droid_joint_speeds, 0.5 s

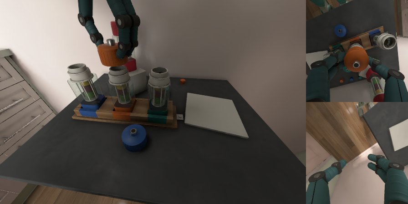R joints 79 92 -62 108 103 -89 -34, 415 -373 230, 2 3 -100, 35 94 4, 51, tips 0 -35 145, 12 34 147, -12 34 146. L joints 84 68 -62 122 96 -92 -27, 380 190 194, 0 0 -100, 16 99 0, 48, tips 0 32 145, 12 -32 147, -12 -32 146. Torso joints 480. Base. Head 20 40. Camera 188 29 244, 72 26 -64, 34 -94 0

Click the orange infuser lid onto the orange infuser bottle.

[0.00, 0.01, 0.00, 0.00, 0.00, 0.00, 0.00, 0.59, 0.000, 0.000, 0.000, 0.000, 0.000, 0.000, 0.000, 0.000, 0.000, -0.02, -0.01, -0.09, 0.01, -0.08, 0.08, 0.01, 0.74, 0.000, 0.000, 0.000, 0.000, 0.000, 0.000, 0.000, 0.000, 0.000, -0.001, 0.000, 0.000, 0.000, 0.00, 0.00]
